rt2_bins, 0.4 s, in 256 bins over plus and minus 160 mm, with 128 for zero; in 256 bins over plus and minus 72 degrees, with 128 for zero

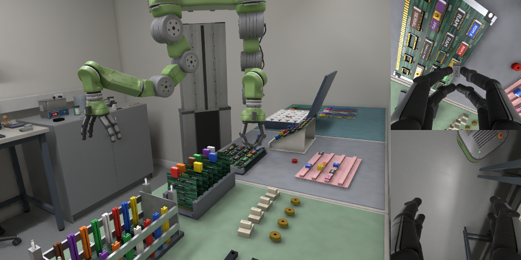R 228 -519 140, 0 0 -100, 57 82 0, 126, tips 18 -74 147, 18 74 147, -18 74 147, -18 -74 147. L 387 63 79, 10 -9 -99, 32 95 -6, 12, tips 18 14 147, 18 -13 147, -18 -7 144, -18 8 144. Base. Camera 1348 -353 425, -95 19 -26, 21 98 -6

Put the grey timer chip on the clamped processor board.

0 128 128 128 128 128 128 0 128 128 128 128 128 128 128 128 128 128 128 128 113 96 116 131 120 89 255 128 129 129 128 126 128 128 127 129 128 129 129 128 128 128
